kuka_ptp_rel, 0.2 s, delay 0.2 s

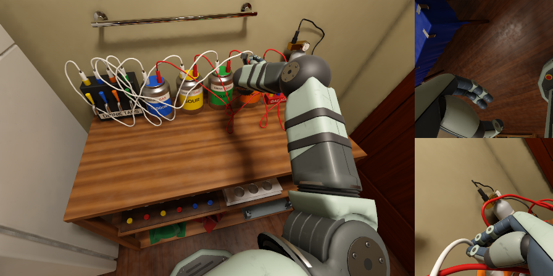R joints 120 30 15 69 44 45 92, 675 -541 244, 97 -26 -5, -26 -97 1, 1, tips 18 33 105, 20 44 106, 6 49 107, -8 36 47. L joints 158 -2 -72 121 15 -70 9, 116 440 251, -32 -71 -63, 40 -71 59, 26, tips 13 -20 104, 20 -59 105, 5 -59 105, -8 -34 56. Torso joints 595. Base. Head -27 50. Camera 114 -31 584, 57 -30 -76, -46 -89 0

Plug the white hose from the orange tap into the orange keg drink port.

R: PTP_REL {A1 1.95, A2 -0.07, A3 0.00, A4 0.85, A5 0.69, A6 -0.53, A7 -0.60}
R: GRIP(0.0)
L: PTP_REL {A1 -0.05, A2 0.39, A3 -0.22, A4 -0.18, A5 -0.02, A6 0.16, A7 -0.21}
